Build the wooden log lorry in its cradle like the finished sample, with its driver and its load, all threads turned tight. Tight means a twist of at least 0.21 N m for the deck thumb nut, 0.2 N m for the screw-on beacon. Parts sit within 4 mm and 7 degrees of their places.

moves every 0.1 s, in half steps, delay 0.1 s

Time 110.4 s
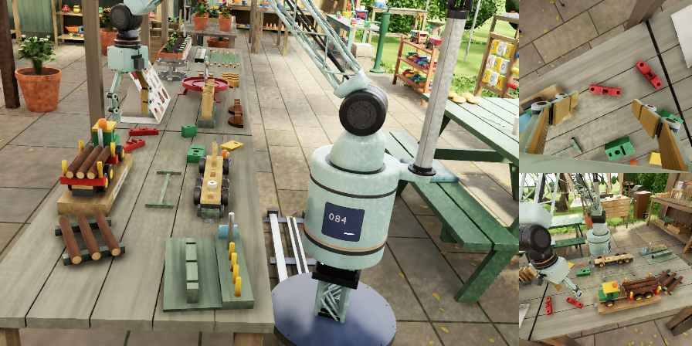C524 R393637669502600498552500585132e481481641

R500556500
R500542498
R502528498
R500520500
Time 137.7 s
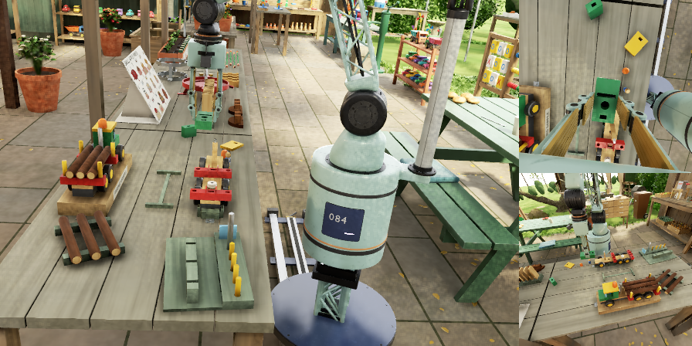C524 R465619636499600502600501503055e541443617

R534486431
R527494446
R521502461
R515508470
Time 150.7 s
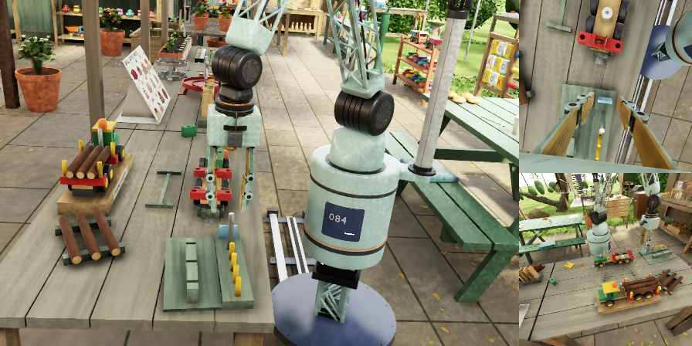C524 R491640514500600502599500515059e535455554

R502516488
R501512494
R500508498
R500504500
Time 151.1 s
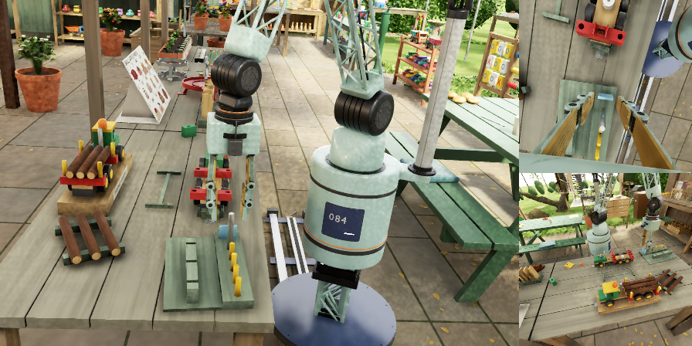C524 R491643511500600501599500515059e533456552

R500502500
hold
hold
R500514498
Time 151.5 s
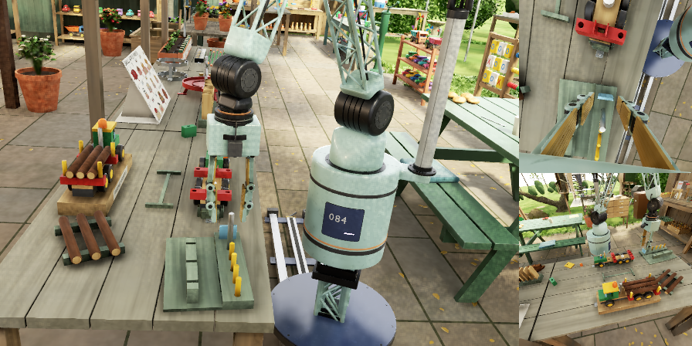C524 R491644511500600500599500515059e532456552

R502530498
R502538498
R502536500
R500530500
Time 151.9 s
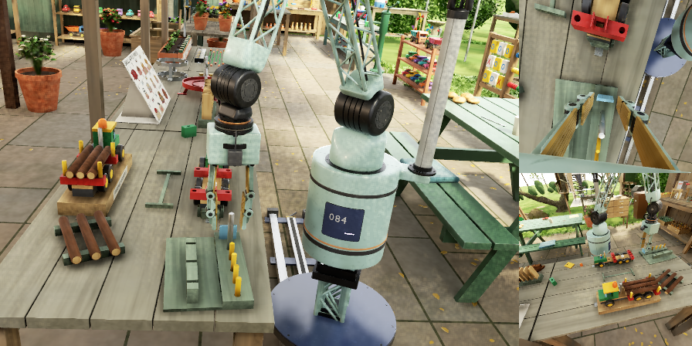C524 R492650511500600500599500515059e529459548

R500522500
hold
hold
hold
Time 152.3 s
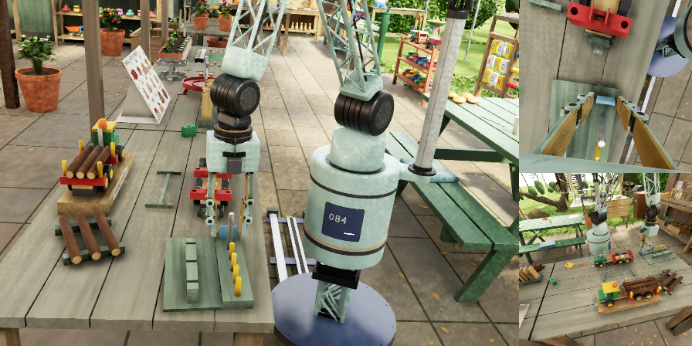C524 R491654511500600500599500515059e526462545

R500500500498500500460
R500500500498500500460
R500500500500500500460
R500500500500500500460
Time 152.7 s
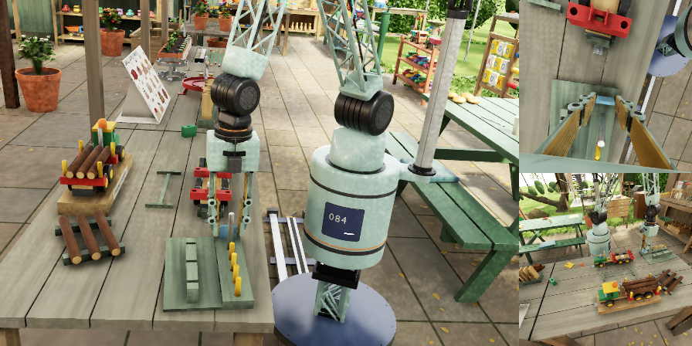C524 R492654511500600499599500515044e526462546

R500500500500500500490
R500500500500500500490
R500500498500500500490
hold
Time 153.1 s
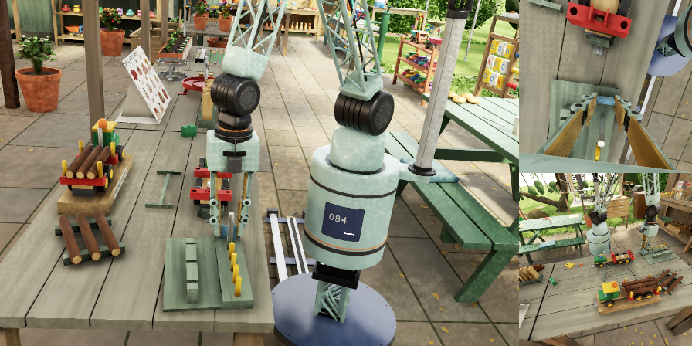C524 R492654511500600500599500515042e526462546

hold
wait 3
R500484500
R500466502
R499444508
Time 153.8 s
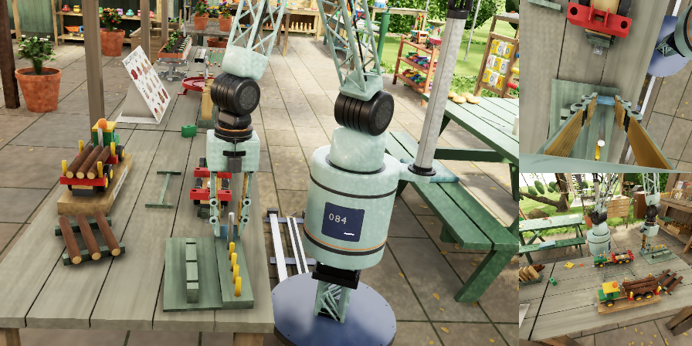C524 R492653511500600500599500515042e527461546

R497432518
R495424542500502500500
R489426563
R486434583502504498500
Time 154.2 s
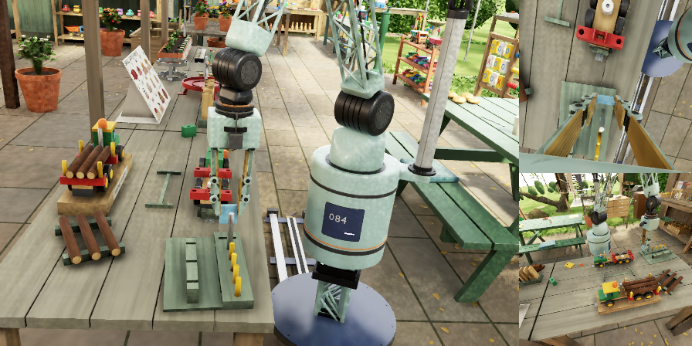C524 R491638515500600499599501515042e536453558

R484446593
R483458599504504499500
R484464605
R484470607506504501500
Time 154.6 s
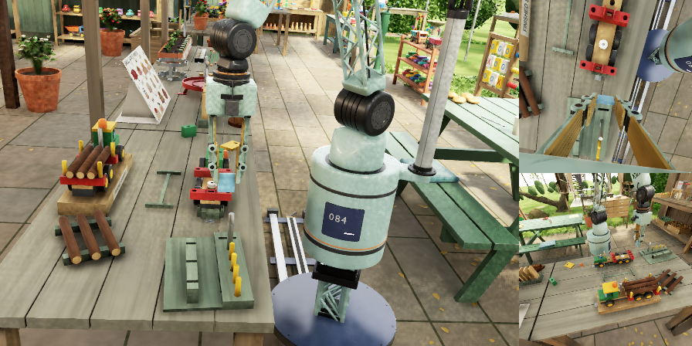C524 R488626535501600497599500512042e544445576

R484476607
R484482609506504501500
R484484609
R484484609508504501500
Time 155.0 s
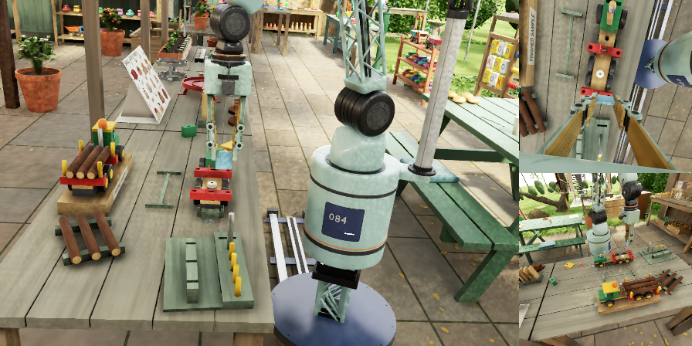C524 R484620558500600496599500510042e549442590

R484486609
R483486611508502499500
R483488611506504499500
R483488611
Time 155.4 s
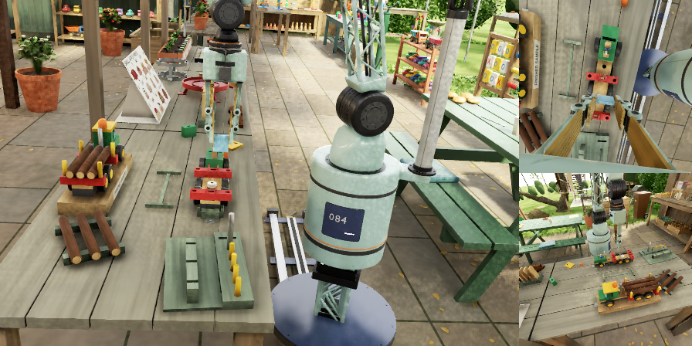C524 R480616584500600496600500508042e553440602

R483488611508504501500
R483492611
R484502607508502499500
R484520595508502499500
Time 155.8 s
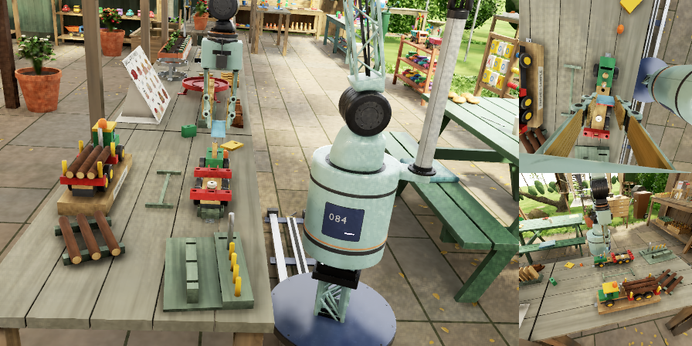C524 R477614605500600496600500506042e554440608

R487536575
R493552543
R497560518
R499556504
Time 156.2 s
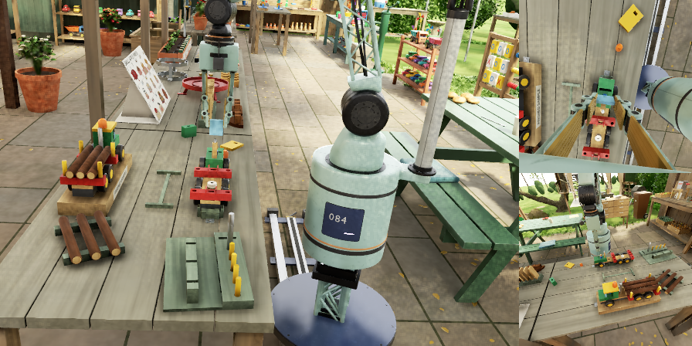C524 R474620621501600498600500505042e544442613

R500542500
R500528500
R500520500
R500514500
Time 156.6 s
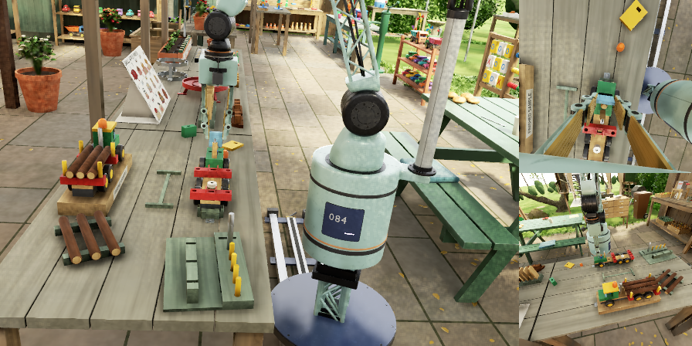C524 R474630622500600500600500505042e535445614

R500508500
hold
hold
R500500500
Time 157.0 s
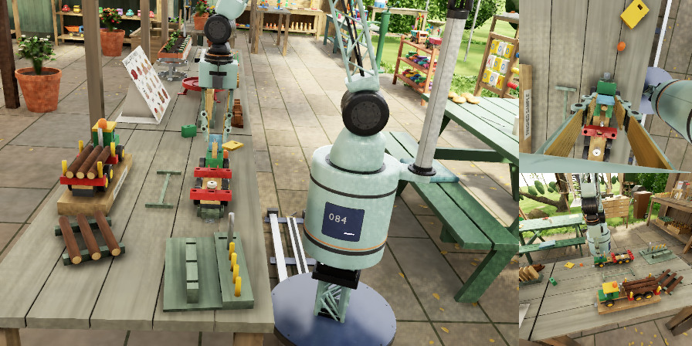C524 R474632622500600500600500505042e533446614

hold
R500502500
R500510500498502500500
R500520502
R500522502498500500500
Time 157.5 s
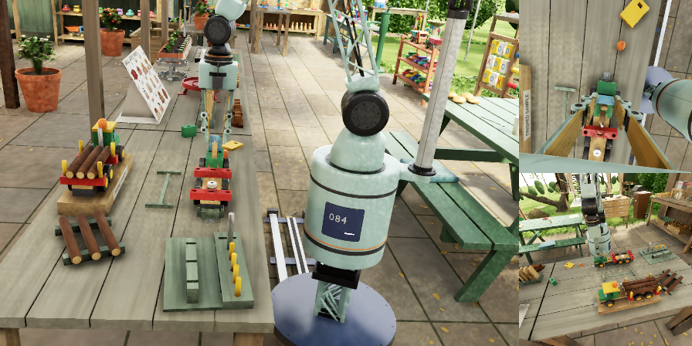C524 R474634622500600499600500504042e532446615

R500518500
R500510500
hold
hold
hold
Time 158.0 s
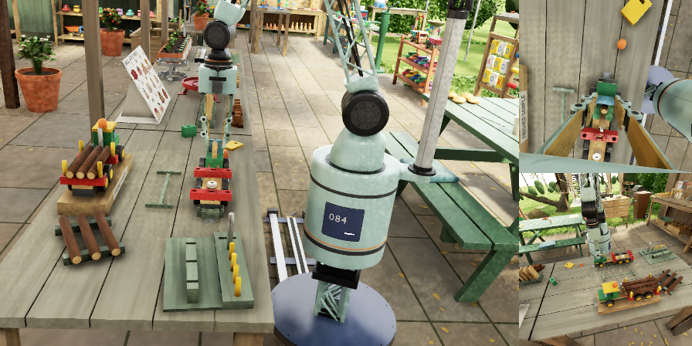C524 R474637622500600498600500504042e528448616

R500502500500500500513
hold
hold
hold
R500496500
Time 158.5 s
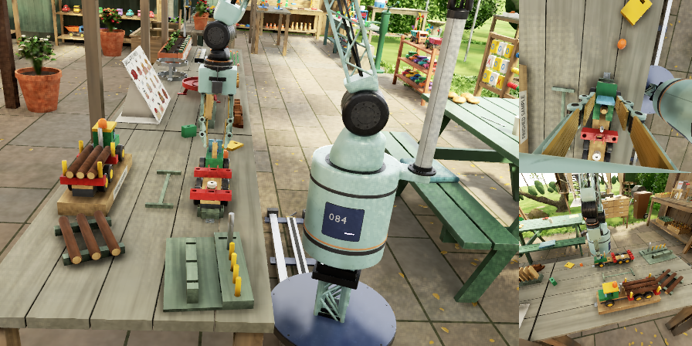C524 R474637622500600498600500504056e528448616

R500482500
R500466502500500500516
R499452508
R493448519500498500500
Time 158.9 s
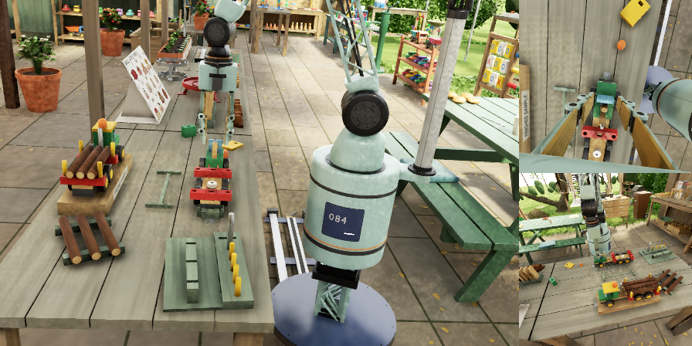C524 R474633622500600499600500504064e532446615

R482460546500492500500
R473482575500488500500
R466502594500484500500
R465514598502480500500
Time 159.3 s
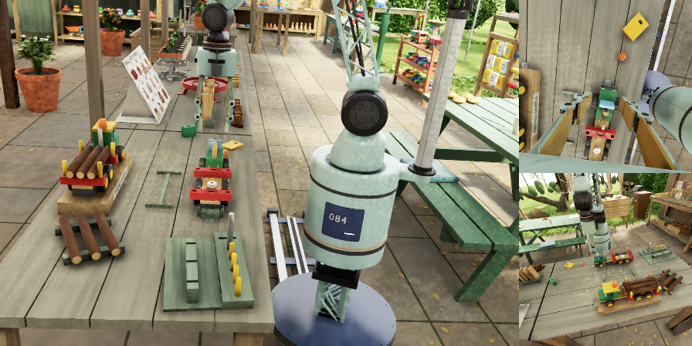C524 R470625631500600498600500509071e538444619

R463522599504480501500
R465524600506480501500
R465524600506480501500
R465524598506480501500
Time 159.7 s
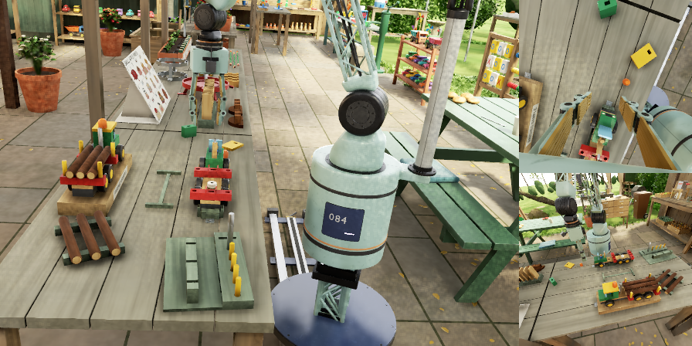C524 R463628653500600497597501524071e529449630

R465524598506480501500
R465524600506478501500
R465526600506478501500
R465526600504480501500
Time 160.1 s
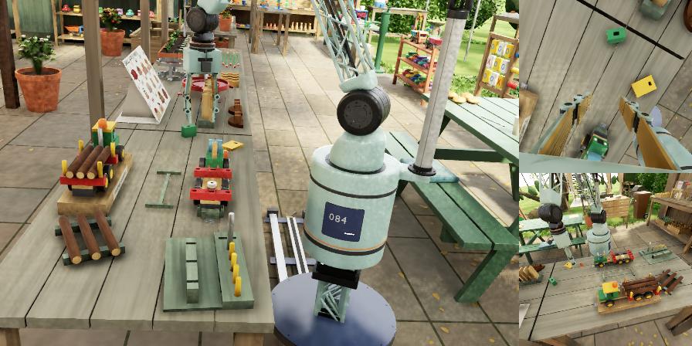C524 R455633674501600497592500540071e519456643

R465524600504480503500
R465524600506480503500
R468524592506482503500
R469524586506484501500
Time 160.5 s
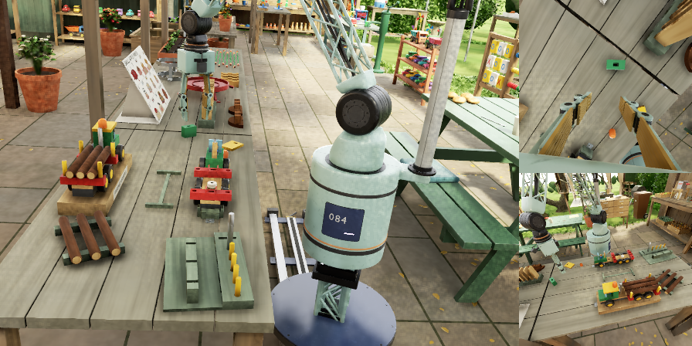C524 R447638695501600497585501553071e512464656

R475524573506488501500
R480524556504492503500
R487524538
R490522525
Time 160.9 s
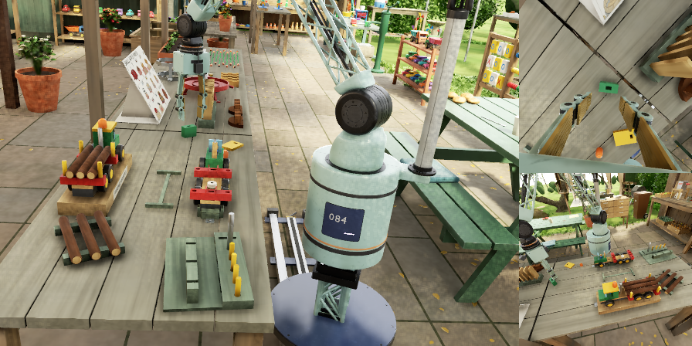C524 R442643711501600498579501561071e506471666

R494518513
R496514510
R499510506
R500510502502500500500
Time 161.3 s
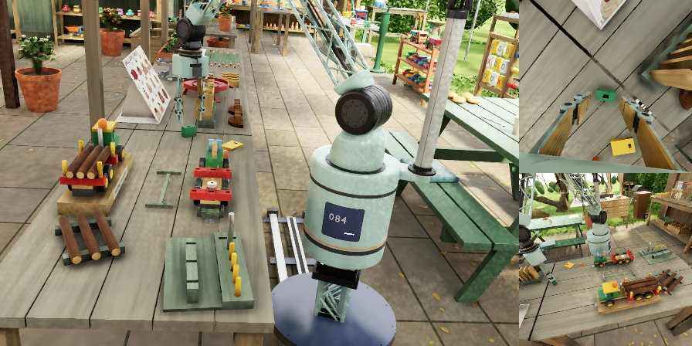C524 R440647715500600499579501561071e504474669

hold
hold
hold
R498514500
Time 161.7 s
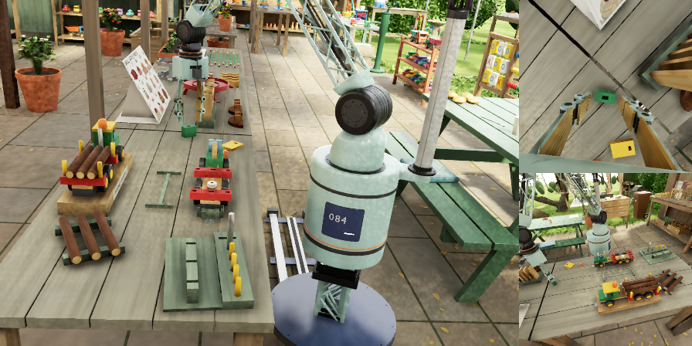C524 R440648715500600500579500562071e503475670

R498530500
R498540500
R500536500
R500528500
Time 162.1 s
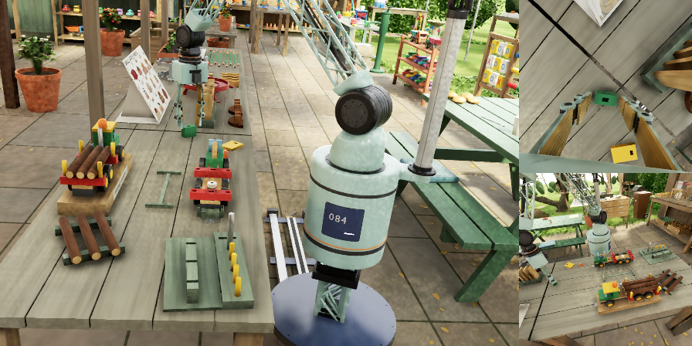C524 R440653715500600499579500561071e501478671

R502520500
R500510500
hold
hold
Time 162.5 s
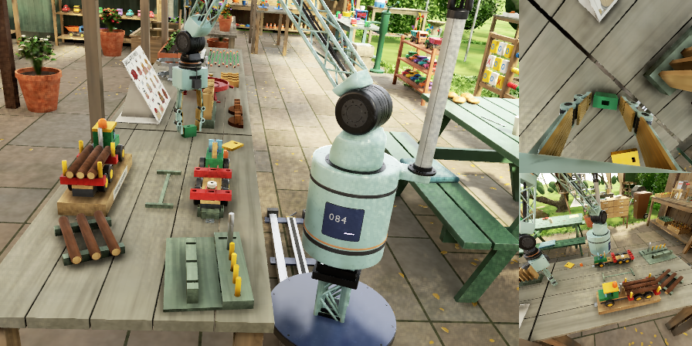C524 R440658715500600500579500561071e498480673

R500500500500500500460
R500500500500500500460
R500500500500500500460
R502500500500500500460
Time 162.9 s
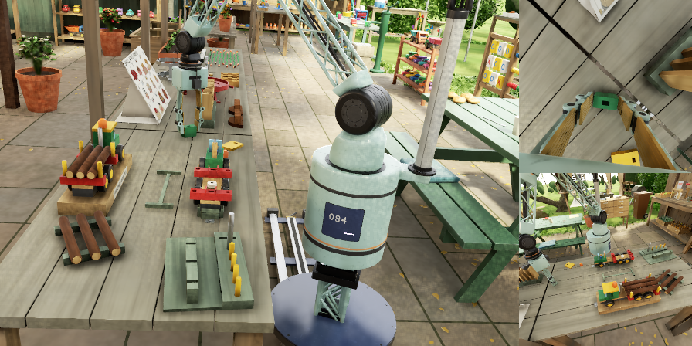C524 R440658715500600500579500561055e498480673

R500500500500500500490
R500500500500500500490
R500500500500500500490
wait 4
R501484494
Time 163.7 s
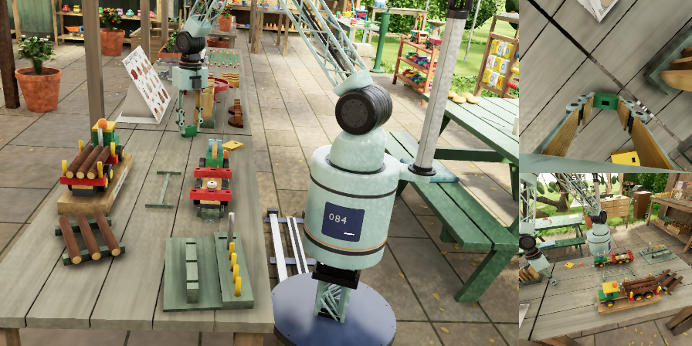C524 R440658715500600500579500561054e499480673

R505468483
R514456456502504500500
R522456429500508500500
R530456410500514498500
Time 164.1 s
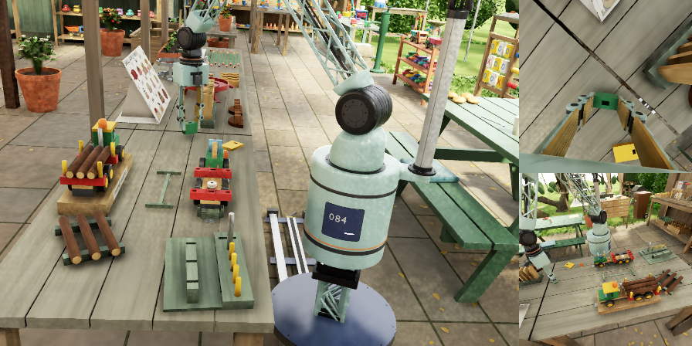C524 R441652711499600500580500560054e502475668

R531462404498518498500
R531464400496518497500
R533464400494518497500
R531464400494520497500
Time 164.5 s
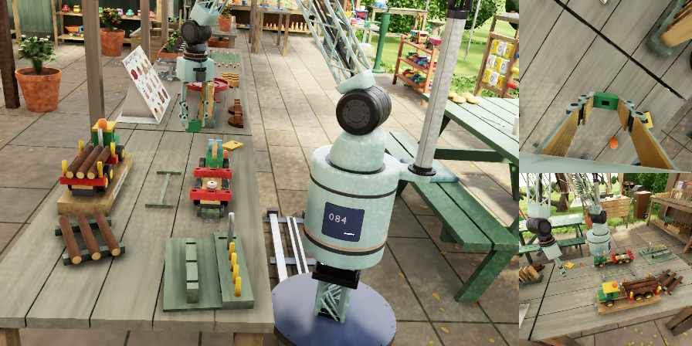C524 R448643690499600502586500550054e510464653

R531464400494520497500
R531464400496518499500
R531464400496518499500
R531464400494520497500
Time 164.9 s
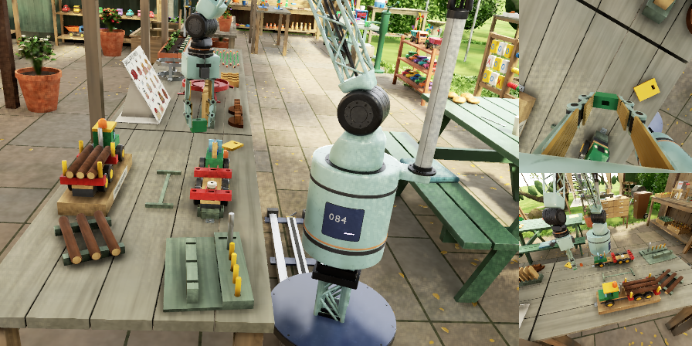C524 R455636668499600502593500537054e519455639

R531464400494520497500
R531464400494518499500
R531462400494518499500
R531464400494518497500
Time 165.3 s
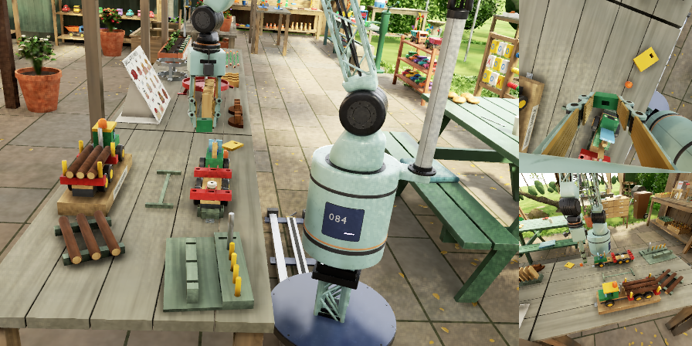C524 R462628646499600502597501523054e530448625

R531464400494518497500
R528466405494518499500
R527468411494516499500
R523476425494510497500
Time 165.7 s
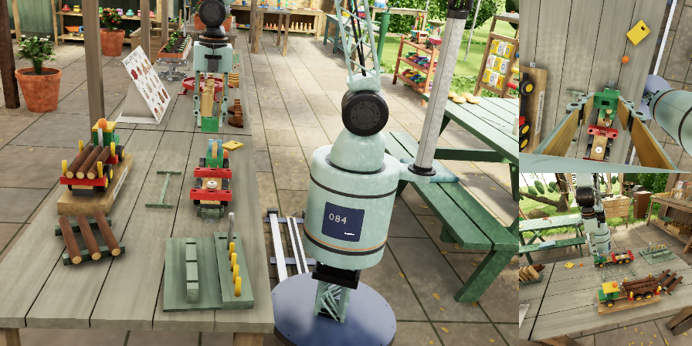C524 R469620625499600502600501509054e542443614

R518484440494506497500
R513496458
R512502467
R506508479
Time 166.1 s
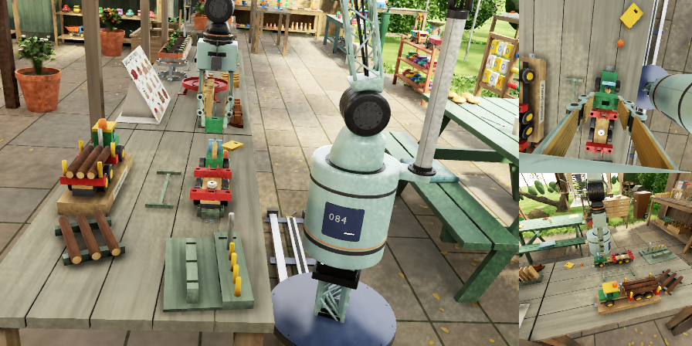C524 R473616612499600501600501504054e549441609

R502510486
R501510494
R500508498
hold
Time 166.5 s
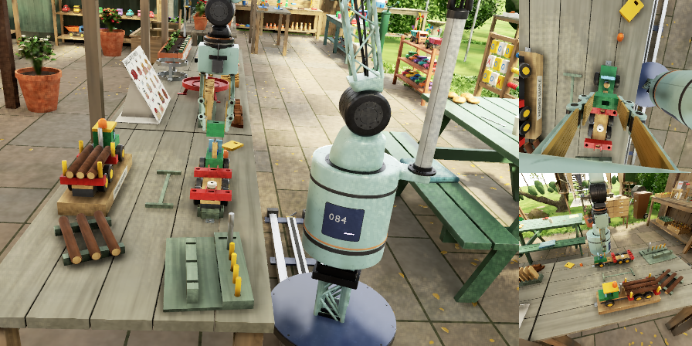C524 R474618608500600500600500504054e548441608

hold
hold
R500510498
R501520496
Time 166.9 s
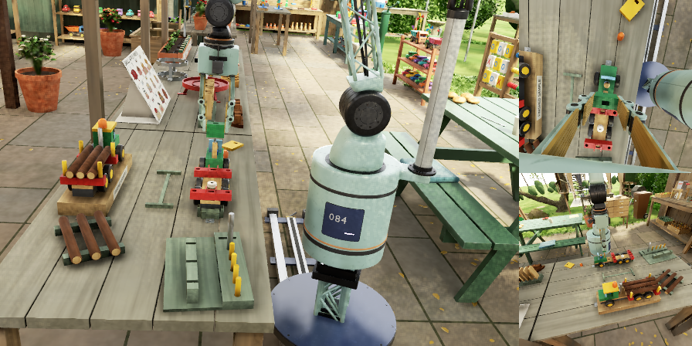C524 R474619608500600500600500504054e547441608

R498526498
R500528500
R500536500
R500542500
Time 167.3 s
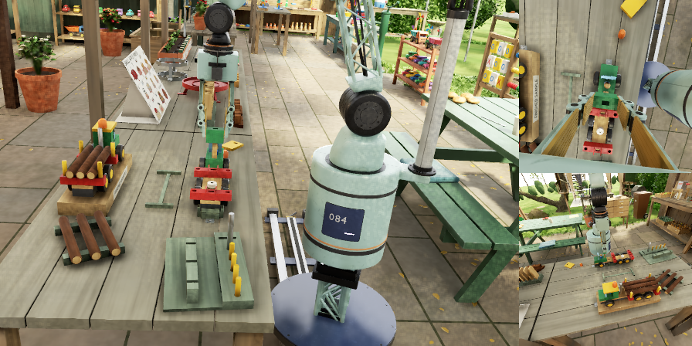C524 R474624608500600500600500504054e542443608

R500548500
R500548500
R500538500500500502500
R500522500
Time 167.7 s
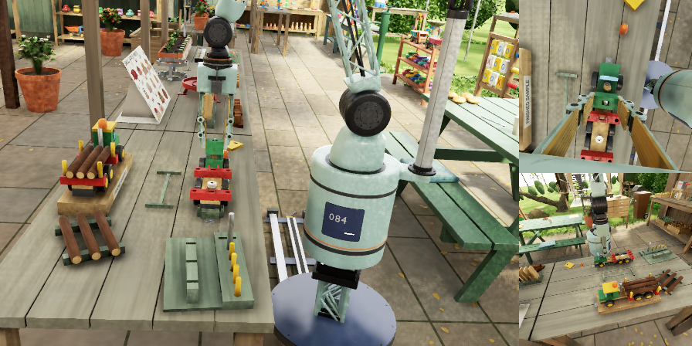C524 R474635608500600500600500504054e529447608

R502508500
R500502500
hold
hold
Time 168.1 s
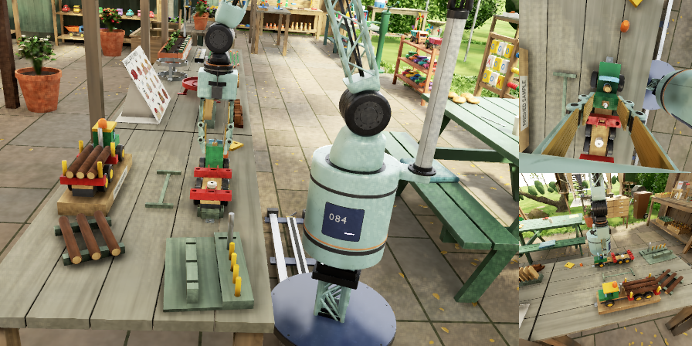C524 R474637608500600499600501504054e528447608

hold
R500502500500500500513
hold
hold
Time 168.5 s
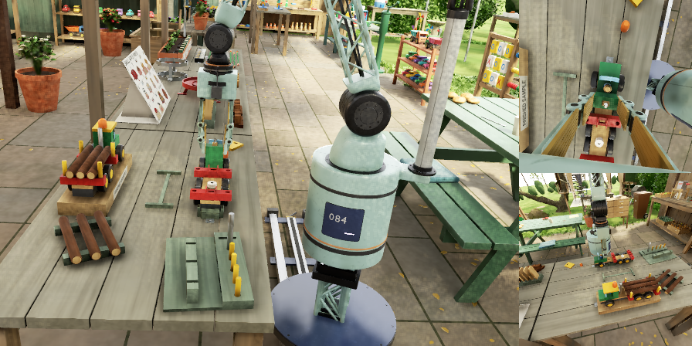C524 R474637608499600499600501504055e528447608

hold
R502498498
R500486500
R500470500500500500506
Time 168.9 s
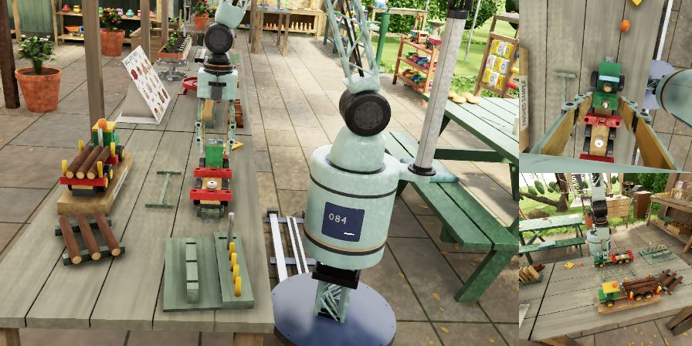C524 R474637608499600499600501504068e528447608

R501454506
R502446513
R505456539500506500500
R509480568500512498500
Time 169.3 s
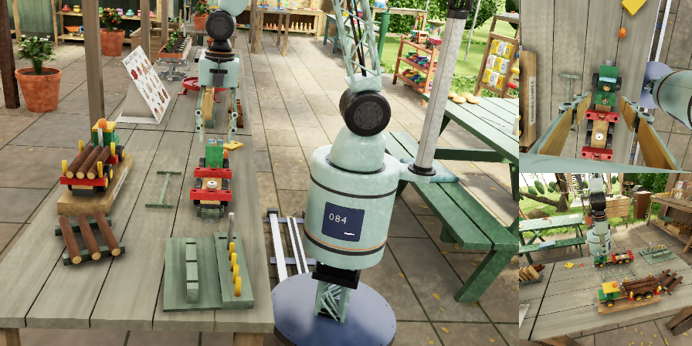C524 R475627610499600499600501503074e538444608

R511504591500518498500
R514518600502522498500
R515526604504524499500
R515530604504524499500
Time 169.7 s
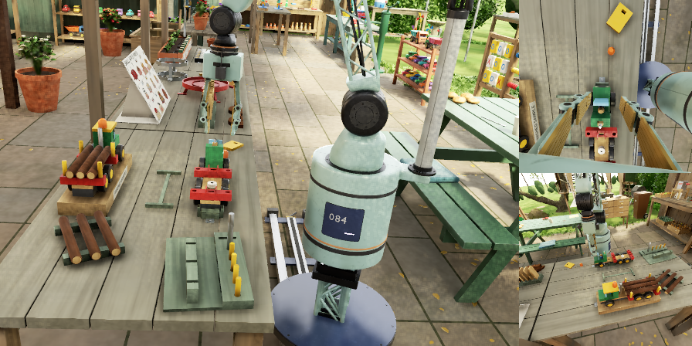C524 R477627630499600498599500489074e541443617

R515532604504524499500
R515532602506524499500
R515532602506522499500
R517532604507522497500
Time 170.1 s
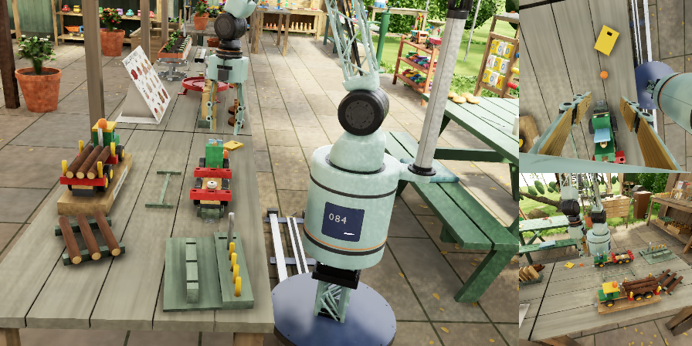C524 R480634652499600497596500472074e535446629

R514534606507524497500
R513534602506524499500
R516536598506524499500
R515540592506522499500
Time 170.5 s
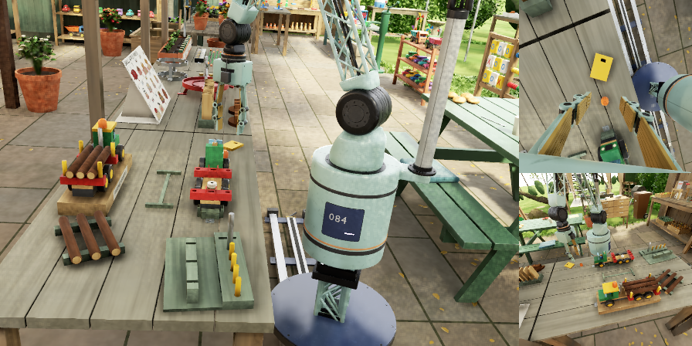C524 R483641674499600497590500456074e530451644

R511544577507516497500
R508542560506510499500
R504538539506506499500
R504532525504504499500
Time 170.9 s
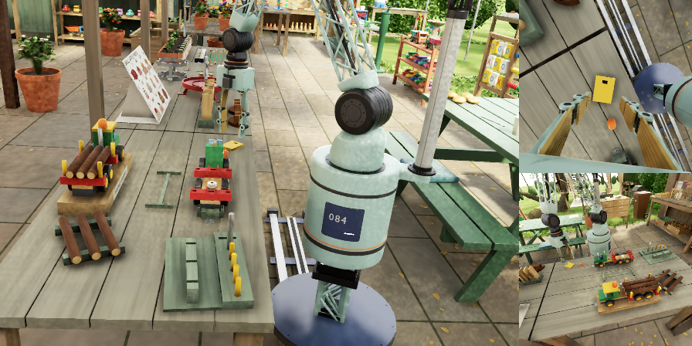C524 R485651690500600498584499446074e524459660

R502528513
R503522507
R502514502
R500508502
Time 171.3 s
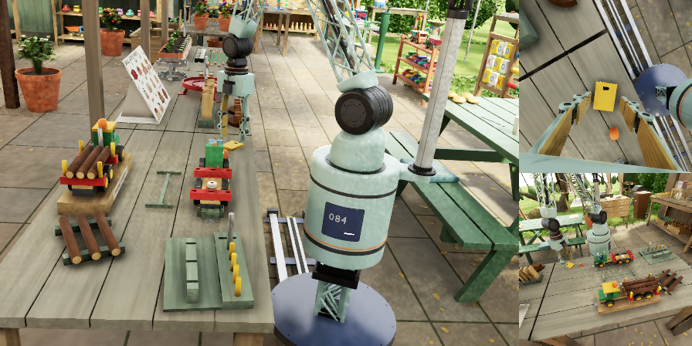C524 R486655692500600499584499446074e521462664

R500506500
hold
hold
R498514502
